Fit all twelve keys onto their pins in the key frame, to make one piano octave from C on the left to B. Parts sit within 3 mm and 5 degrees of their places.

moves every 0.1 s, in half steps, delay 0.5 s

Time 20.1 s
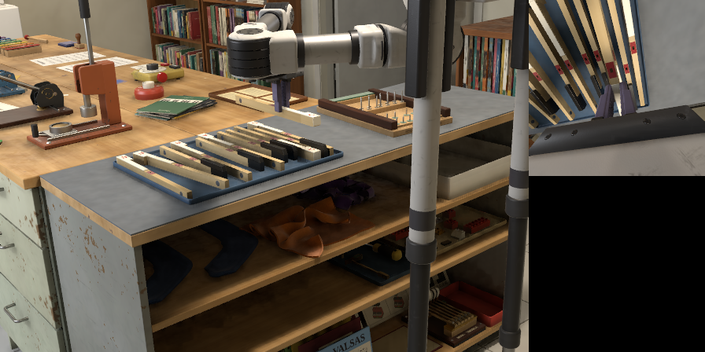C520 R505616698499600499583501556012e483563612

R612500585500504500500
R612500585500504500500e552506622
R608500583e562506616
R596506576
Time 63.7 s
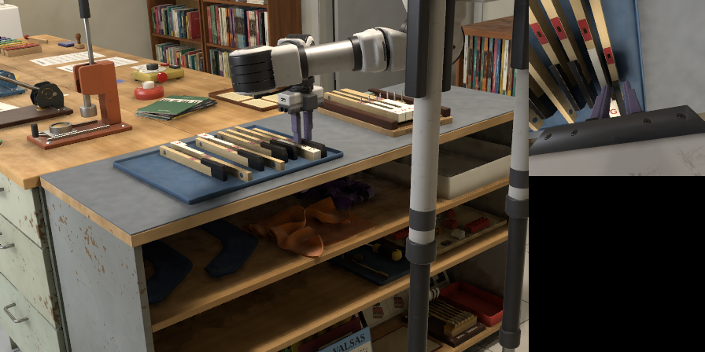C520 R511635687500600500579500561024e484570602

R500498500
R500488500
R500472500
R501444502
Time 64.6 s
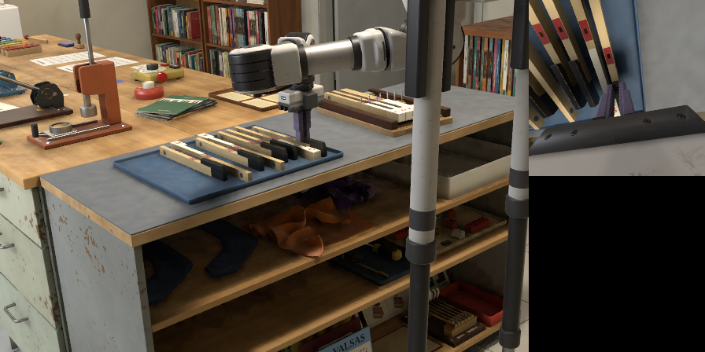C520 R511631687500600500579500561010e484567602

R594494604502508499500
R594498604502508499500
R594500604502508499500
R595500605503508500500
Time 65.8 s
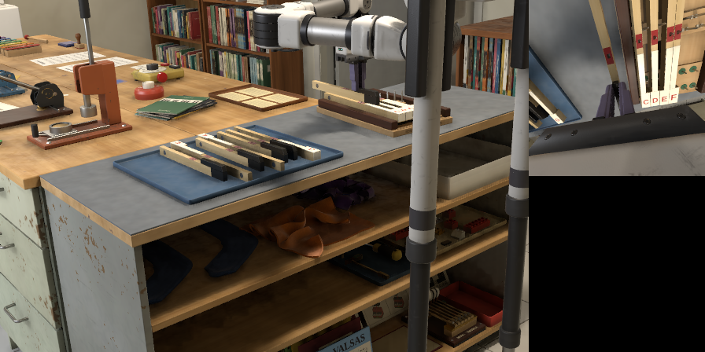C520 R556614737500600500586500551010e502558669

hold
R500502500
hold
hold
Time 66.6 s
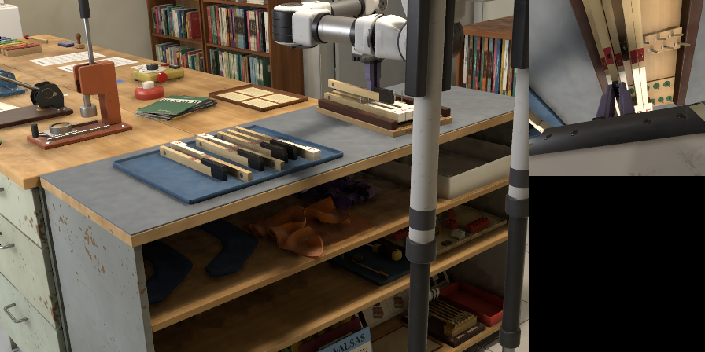C520 R564617746500600500586500551010e508559676

R498506501
R498510501
R500512500
hold
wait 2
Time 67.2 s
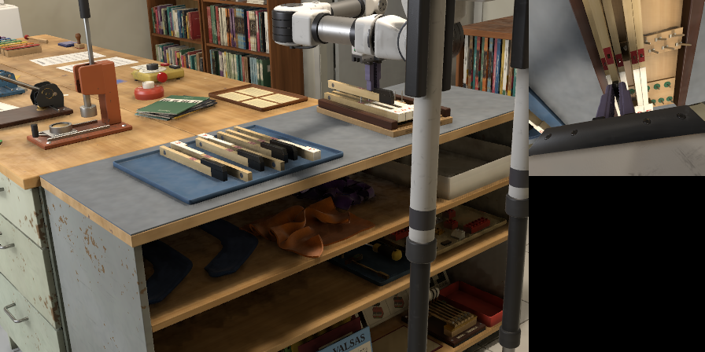C520 R564618746500600500586500551010e508560676

R500506500
R500514500
R500522500
R500522500
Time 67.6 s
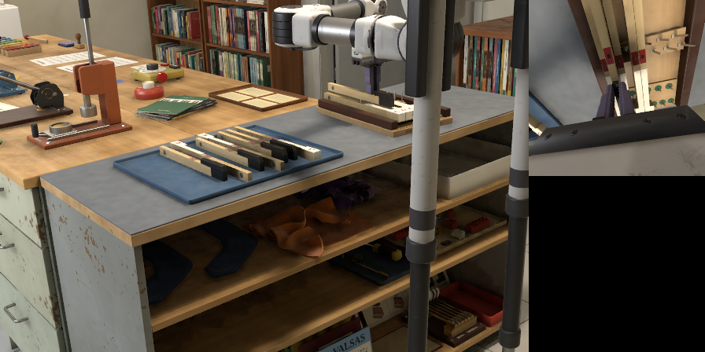C520 R564620746500600500586500551010e507561676

R500522500
R500518500
R500514500
R500510500500500500510
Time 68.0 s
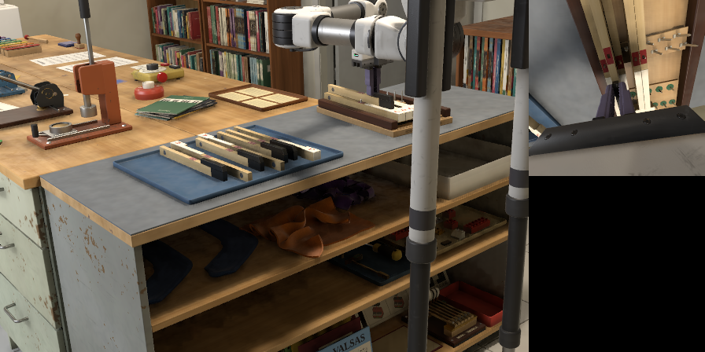C520 R564622746500600500586500551010e507562676

R500504500500500500505
hold
R500500500
hold
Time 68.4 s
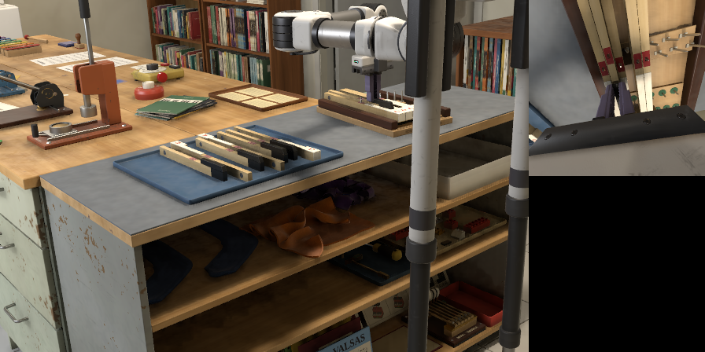C520 R564626746500600500586500551010e508564676

hold
hold
hold
R500488500500500500508e499502498
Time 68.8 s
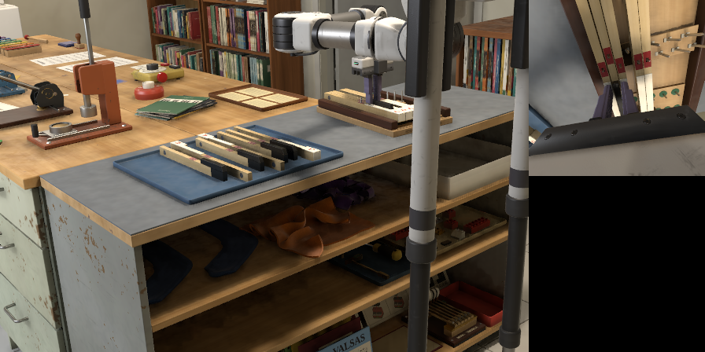C520 R564627746500600500586500551020e508564676

R496476495
R476468481
R451466463
R424478441500498500500
R406490426500496500500
R393498418500494500500
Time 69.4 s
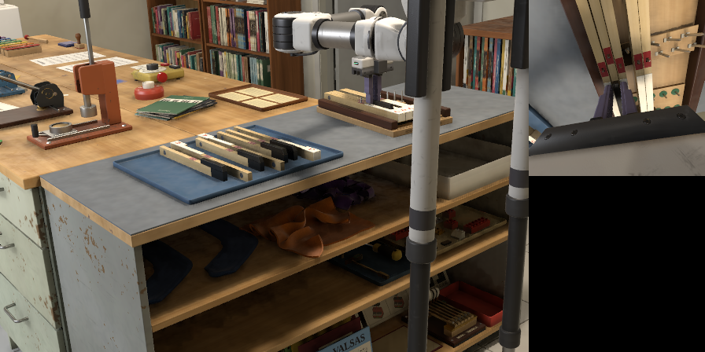C520 R564625746500600500586500551015e507564676

R391498415500492500500
R391500415497492500500
R392500417497492500500e461506383
R392500417498492501500
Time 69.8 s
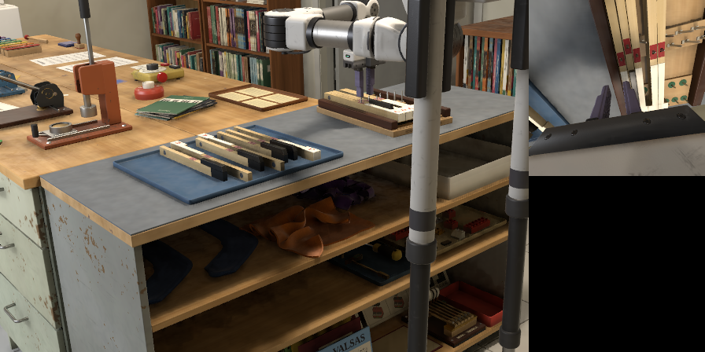C520 R553620738500600500586500552023e497561663

R392502417498492501500
R392510417498494501500
R397520423500494500500
R416536435
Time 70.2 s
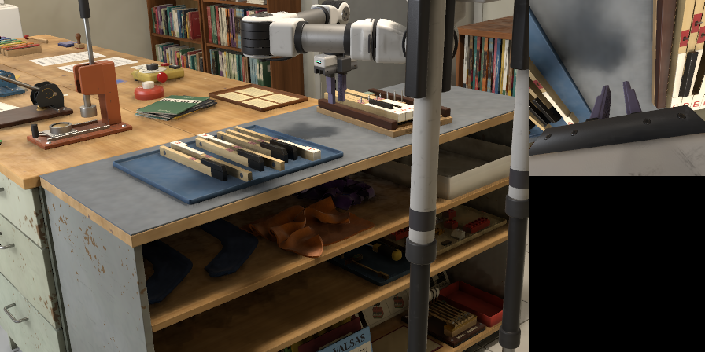C520 R531620721500600500583500556023e486561639

R439546452
R466542474498500501500
R485530489
R496516498
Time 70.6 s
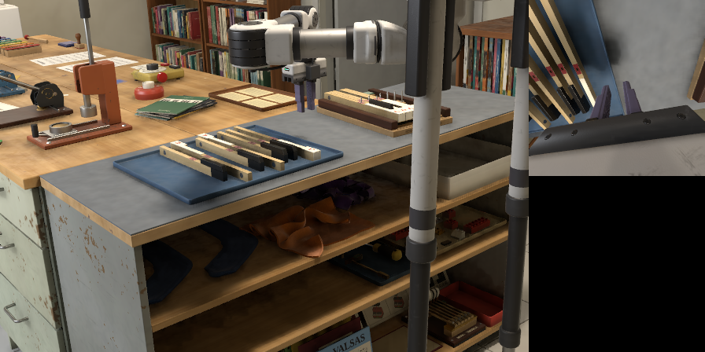C520 R509621704500600500580500560023e483562615

R500510500
R500504500
hold
hold
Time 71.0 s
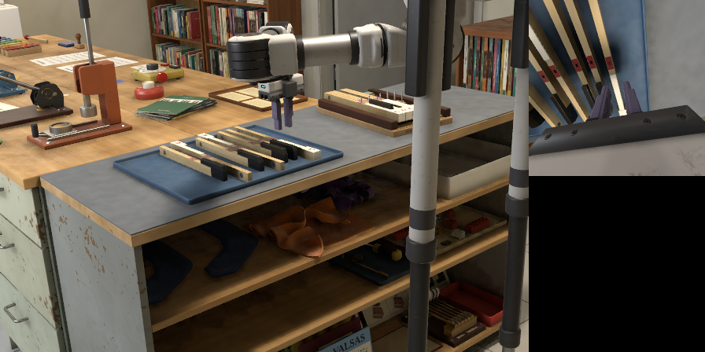C520 R498629695500600500579500561023e484565607

R500506500
R500514500e500514497
R500526500
R500532500
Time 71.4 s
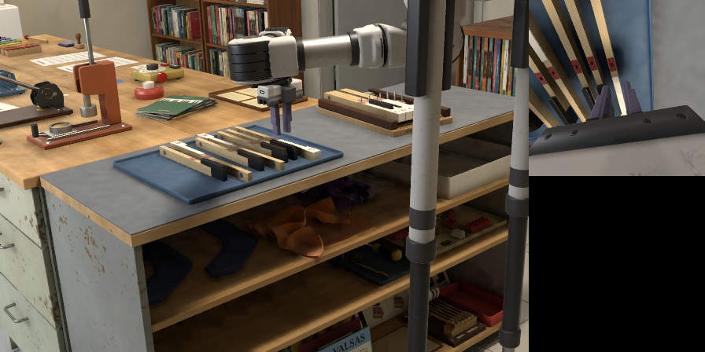C520 R498631695500600500579500561023e484566607

R500526500
R500518500
R500510500
R500506500500500500477
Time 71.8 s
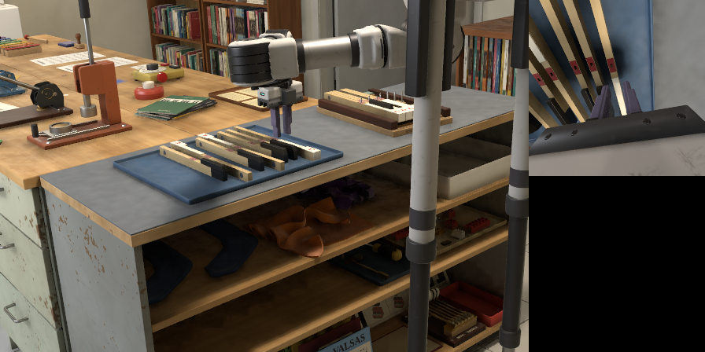C520 R498633695500600500579500561023e484568607

hold
hold
hold
hold
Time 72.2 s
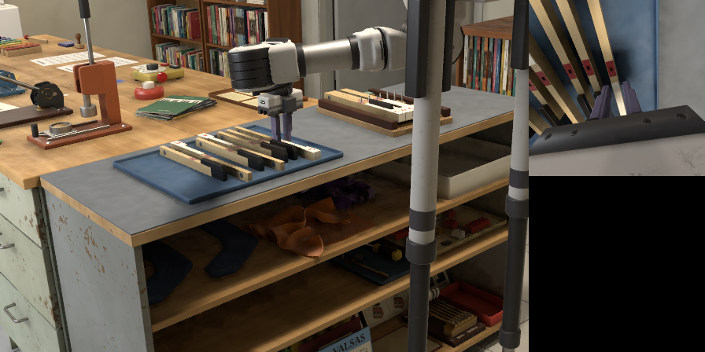C520 R498637695500600500579501561023e484570607

R500490500
R500474500
R500446500
R507424505
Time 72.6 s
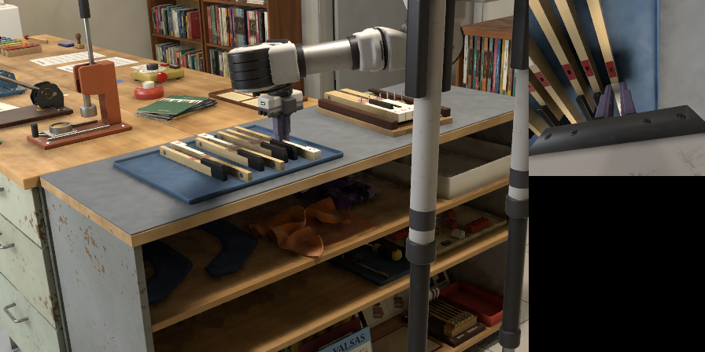C520 R498638695500600500579501561012e484570607

R534416523
R565424547500502500500
R591450567500504500500e500478591
R601476576500504500500e505492605
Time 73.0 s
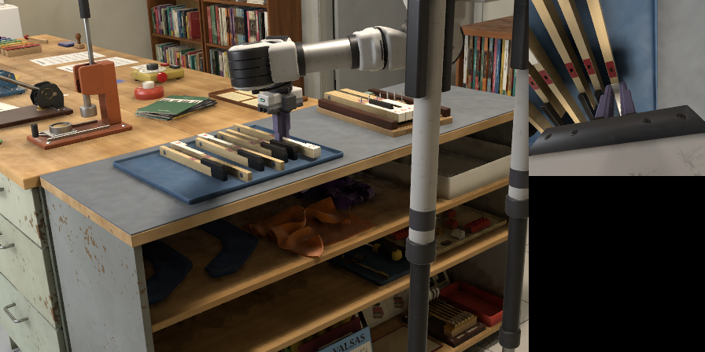C520 R498633695500600500579500561012e484567607

R610494579502506499500e511502613
R611496581502506499500e519500616
R612500582502506499500
R612502582500506500500
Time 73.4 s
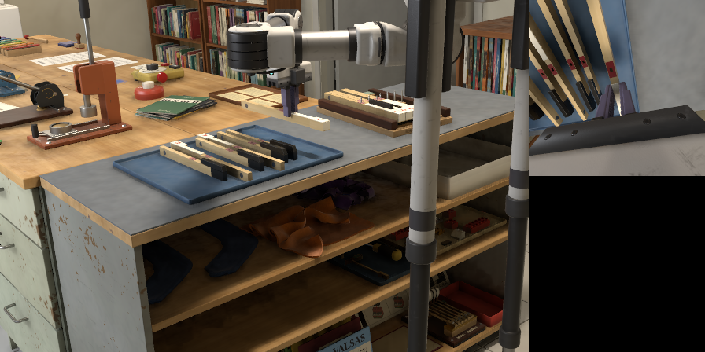C520 R509618703499600500580501560012e483560617

R611500581502506499500
R611500581502506499500
R611498581503506500500
R611498581501506502500
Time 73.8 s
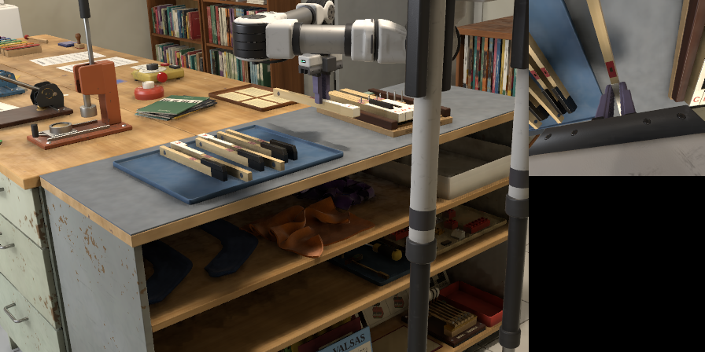C520 R531617719500600500582500557012e487560641

R608500581503506500500
R604500579
R592504568
R576508556
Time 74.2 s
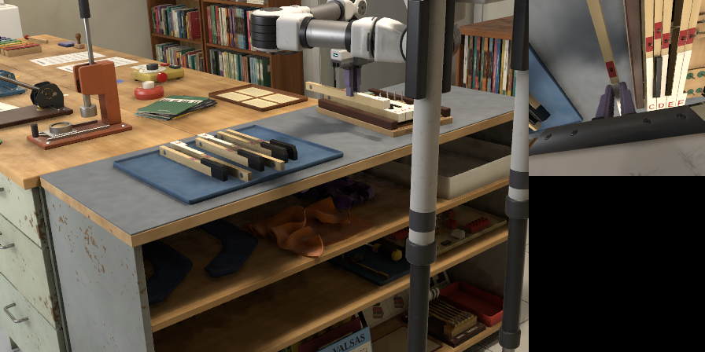C520 R554617736500600499584500554012e499559665

R549512537
R526512520
R508510509
R503506503
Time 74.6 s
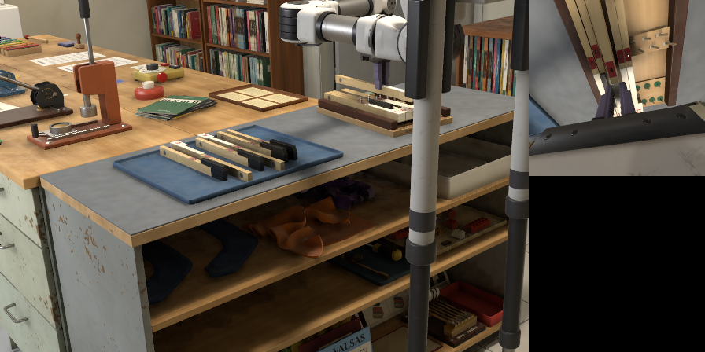C520 R575618751500600500586500551012e516559684

hold
R500502500
hold
hold
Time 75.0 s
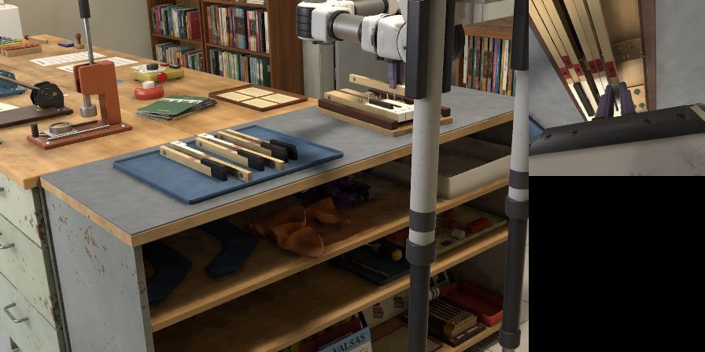C520 R582620756500600500586500551012e522560689

hold
hold
R498502501
R498504501
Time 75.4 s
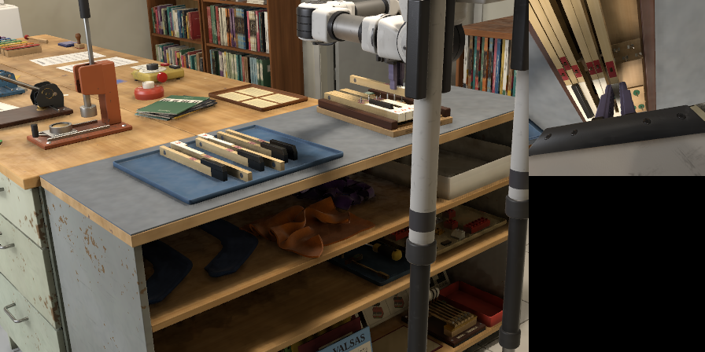C520 R582621757500600501586500551012e522560689

R500506500
R500508500
R500510500
hold
R500502500
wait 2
